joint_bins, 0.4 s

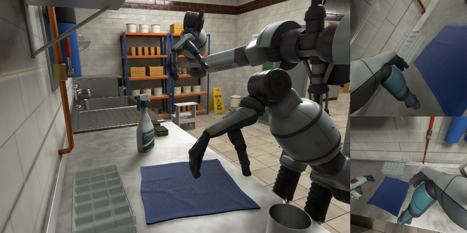R joints 68 63 -35 132 83 -86 81, 513 -174 373, -17 53 -83, 96 -10 -26, 114, tips 22 -9 153, 30 125 155, 6 126 154. L joints 28 15 -7 126 10 -99 -10, 617 225 137, 14 25 -96, -95 32 -5, 114, tips 22 9 153, 30 -125 155, 6 -126 154. Torso joints 552. Camera 924 668 425, -36 -90 -26, -93 38 -2

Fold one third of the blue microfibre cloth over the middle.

128 103 87 137 56 102 132 176 128 139 128 128 117 128 128 117 128 119 121 139 127 136 127 138 176 127 117 128 128 139 128 128 139 128 128
